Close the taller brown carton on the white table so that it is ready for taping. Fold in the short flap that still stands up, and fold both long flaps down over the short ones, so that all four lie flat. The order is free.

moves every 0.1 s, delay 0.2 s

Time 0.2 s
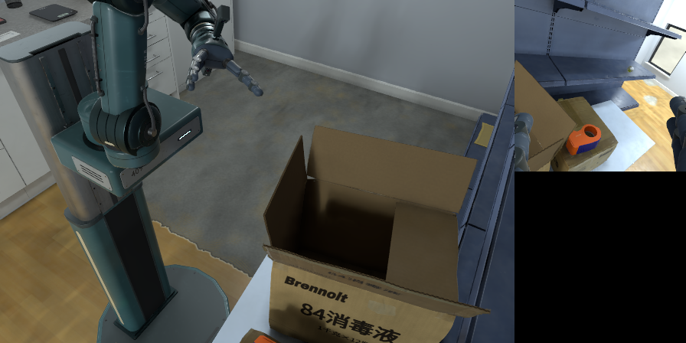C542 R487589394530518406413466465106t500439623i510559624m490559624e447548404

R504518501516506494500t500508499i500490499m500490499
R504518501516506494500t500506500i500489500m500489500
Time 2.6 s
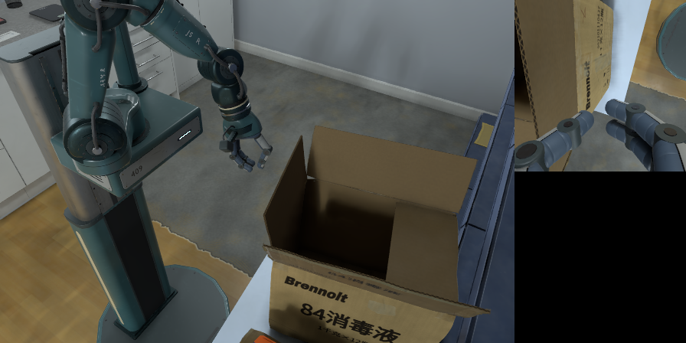C542 R499640401528596492408529528011t500487622i510512623m490512623e442548391

hold
hold
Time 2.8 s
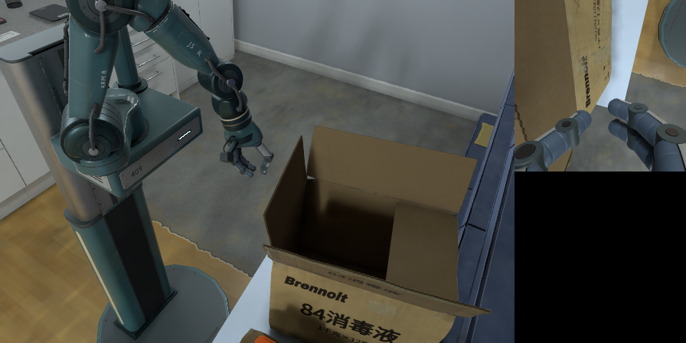C542 R501645401529596498410528532014t500485622i510513623m490513623e445549391

hold
hold
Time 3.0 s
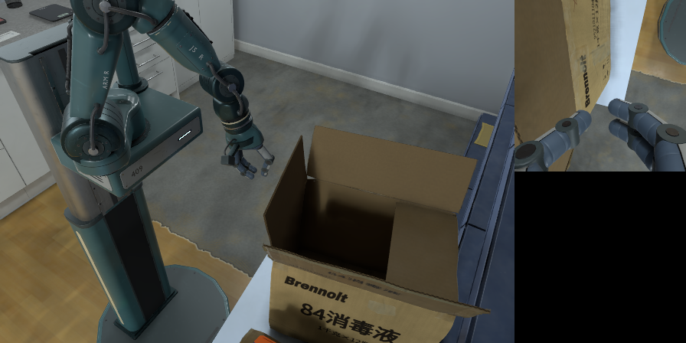C542 R501645401529596498410528532014t500486622i510513623m490513623e445549391

R499500500
R499500500
R498499500
R498499500
hold
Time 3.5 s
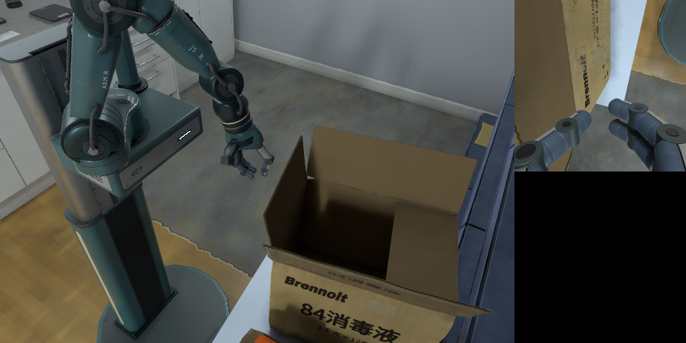C542 R501645401529596498410528532014t500486622i510513623m490513623e445549391

hold
R513500495500501499500
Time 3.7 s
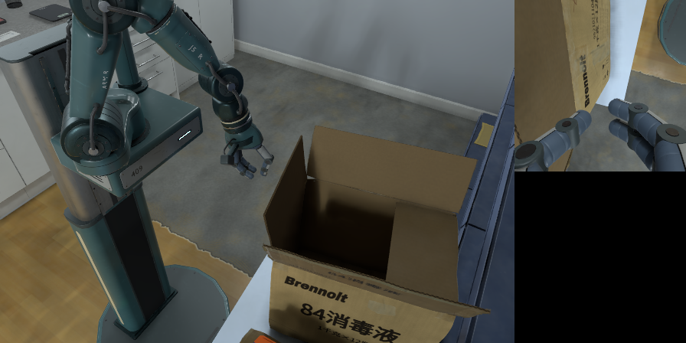C542 R500645401529596498410528532014t500486622i510513623m490513623e445549391

R527501490500503498500
R536503487500504498500
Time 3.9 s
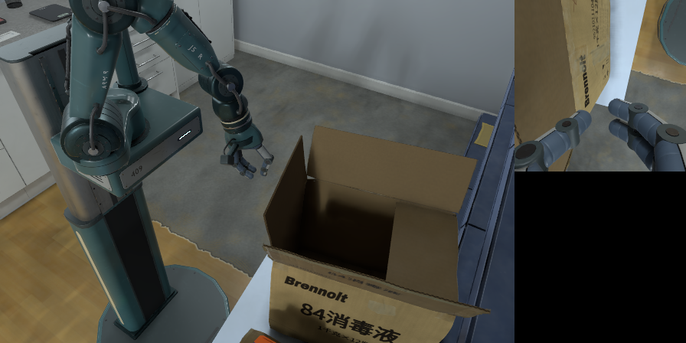C542 R503645401530595498410529532014t500486622i510513623m490513623e447550391

R539503485500504498500e527513497
R541503484500503498500
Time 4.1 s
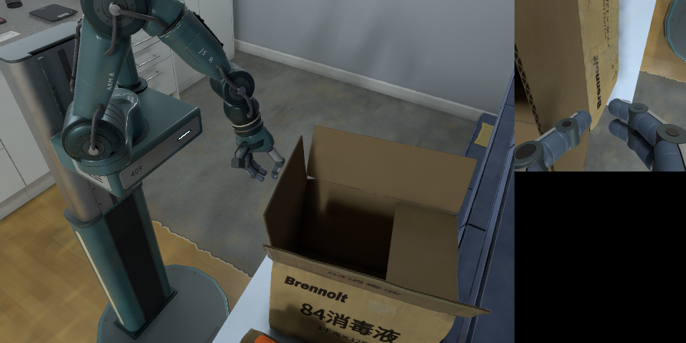C542 R508645399530595497411530534014t500486622i510513623m490513623e449550391

R540503484500503498500
R539508485499503498500
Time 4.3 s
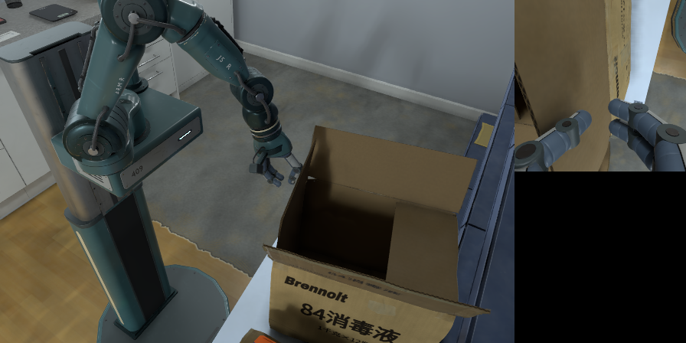C542 R520646394531595496412531537014t500486622i510513623m490513623e459555390

R537514486499503497500
R534520487
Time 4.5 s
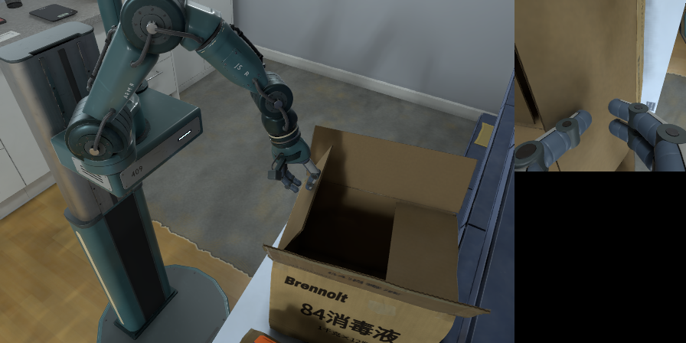C542 R529648391532595495413531539013t500486622i510513623m490513623e466558390

R530526488500501498500
R522530491500501498500
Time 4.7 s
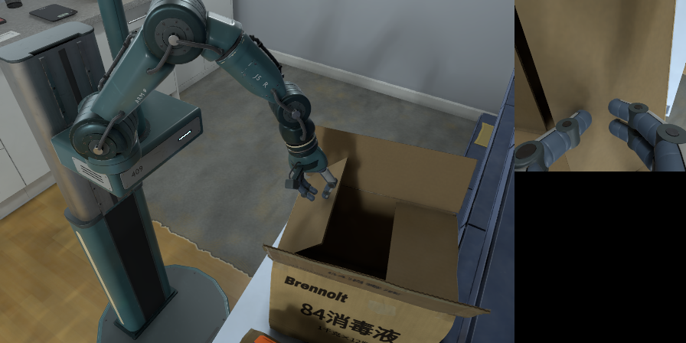C542 R537652388533594495414533540013t500486622i510513623m490513623e473562389

R515531493499501498500
R508526496
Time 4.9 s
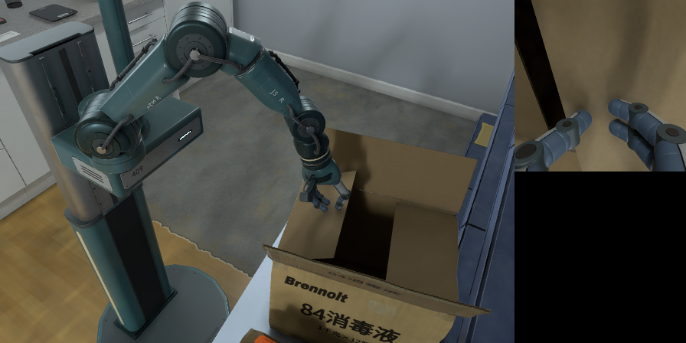C542 R542658386534594495415533541013t500486622i510513623m490513623e477565389

R502519499
R499510500
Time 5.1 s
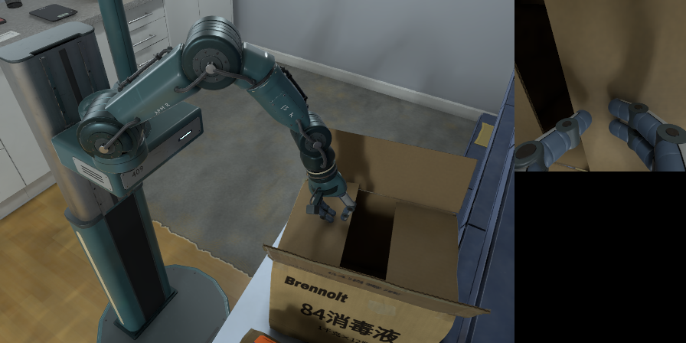C542 R545666385535594494415534541013t500486622i510513623m490513623e484572388

hold
hold
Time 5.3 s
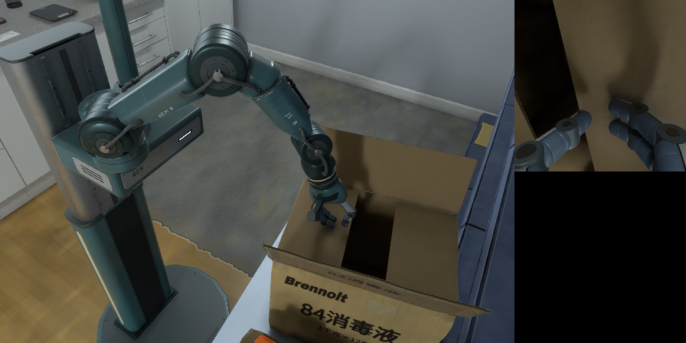C542 R545668385535593494416534541013t500486622i510513623m490513623e485574388

hold
R496489491500503500500
R493478482500505500500
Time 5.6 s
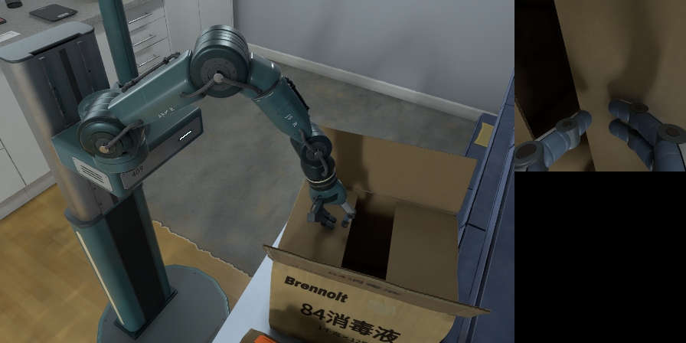C542 R545668385535593493416534541013t500486622i510513623m490513623e485574388

R489469474500507500500
R488463468500508500500
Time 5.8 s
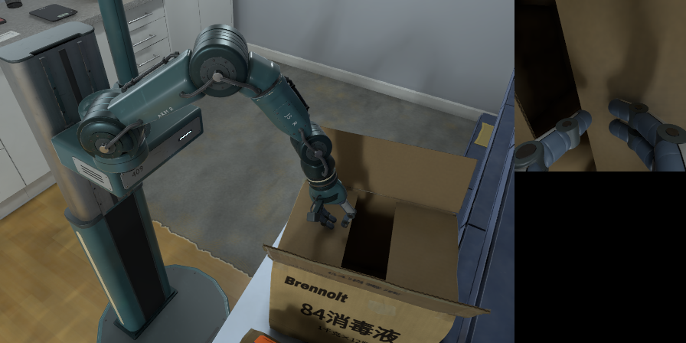C542 R545665383535593492417534543013t500486622i510513623m490513623e482571387

R487462466500509500500
R487464466500509500500
